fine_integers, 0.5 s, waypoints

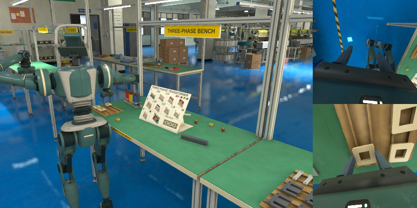R 409 -335 840, 0 0 -100, -22 98 0, 58. L 318 289 1124, 0 0 -100, 0 -100 0, 71. Base. Camera -1655 348 1506, 82 -48 -30, -51 -86 0
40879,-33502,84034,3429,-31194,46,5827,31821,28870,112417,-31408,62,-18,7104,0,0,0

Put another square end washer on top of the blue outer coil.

33840,-49756,93642,1453,-31369,-59,5244,31804,28869,112425,-31407,63,-24,7104,15,3,0
